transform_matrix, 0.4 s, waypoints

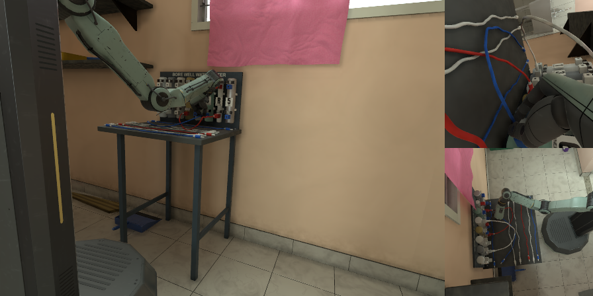R 766 -196 802, 63 -11 -77, 17 99 0, 0, tips 21 45 148, 23 65 151, 8 52 82, -13 49 73. Base. Camera -565 -648 887, 95 23 -20, 24 -97 5
matrix: -0.760 0.171 0.627 0.766 0.135 0.985 -0.105 -0.196 -0.636 0.005 -0.772 0.802; gripper: 0.000; thumb: 0.021 0.045 0.148; index: 0.023 0.065 0.151; middle: 0.008 0.052 0.082; ring: -0.013 0.049 0.073
base: 0.000 0.000 0.000

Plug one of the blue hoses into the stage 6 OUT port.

matrix: -0.753 0.174 0.634 0.779 0.135 0.985 -0.111 -0.199 -0.644 0.002 -0.765 0.803; thumb: 0.023 0.077 0.134; index: 0.028 0.031 0.133; middle: 0.008 0.052 0.077; ring: -0.013 0.050 0.069
